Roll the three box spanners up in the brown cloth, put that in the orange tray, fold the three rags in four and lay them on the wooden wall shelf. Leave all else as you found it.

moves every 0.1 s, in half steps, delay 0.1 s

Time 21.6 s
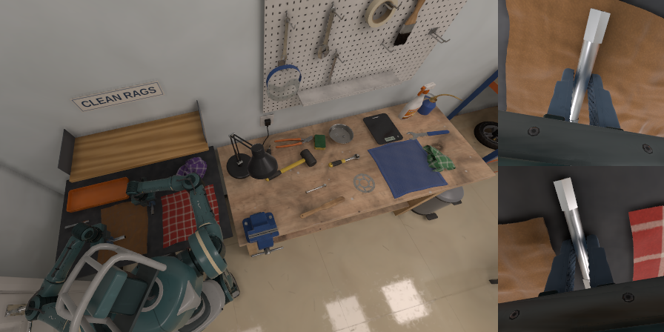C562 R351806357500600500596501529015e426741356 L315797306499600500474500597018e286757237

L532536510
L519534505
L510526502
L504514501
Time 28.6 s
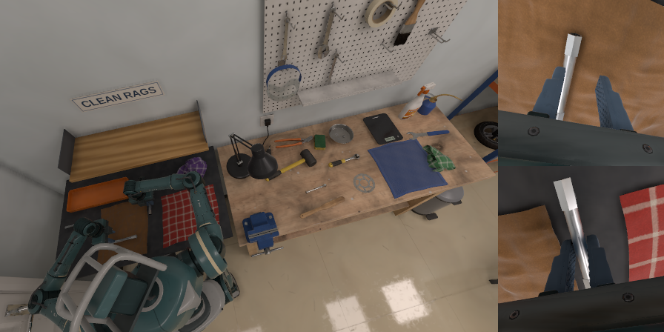C562 R352798354500600500598500521015e426737356 L312795311500600500475500597036e287756241

R500492475498534500500 L412498523
R500494475498534500500 L411496525
R498496475500534500500 L414496524500498500500
R498496475500534500500 L414498522e500478518
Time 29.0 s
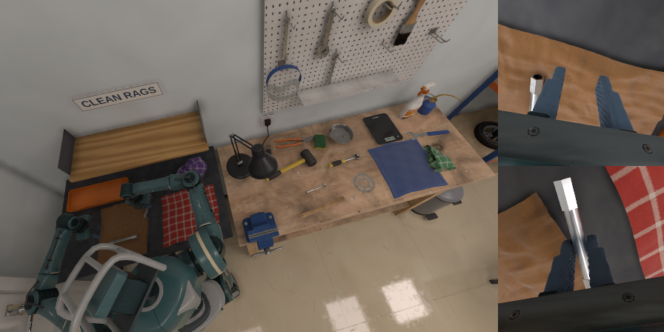C562 R352795349500600500600500496015e426736356 L293794316501600500474500596036e286753242

R500496475500534500500 L414496524501498502500
R500494475500534500500 L414496524501498502500
R498494475498534500500 L414498524500498502500
R498496475498534500500 L416502524500498500500
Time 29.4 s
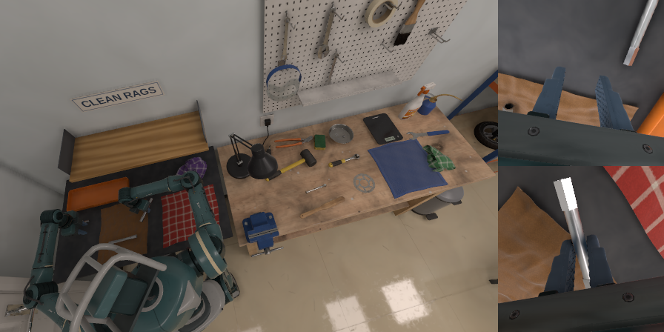C562 R351795343500600500596500471015e425736356 L274793321501600500472500596036e287748248

R500496475500534500500 L425514529
R500496475500534500500 L437524528501498502500
R498494475500534500500 L457526522
R497494472500534500500 L475522516500500502500
